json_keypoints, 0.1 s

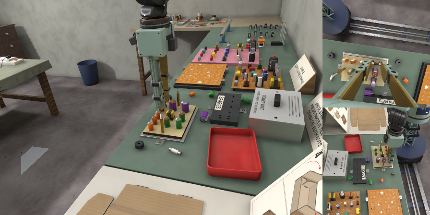R 670 -403 58, 0 0 -100, 100 -1 0, 37. Camera -7 -659 417, 82 32 -48, 32 -94 -9
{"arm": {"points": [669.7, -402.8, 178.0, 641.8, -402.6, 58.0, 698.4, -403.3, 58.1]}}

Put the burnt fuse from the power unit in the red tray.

{"arm": {"points": [668.6, -405.1, 199.3, 645.7, -404.8, 79.2, 692.0, -405.5, 79.3]}}
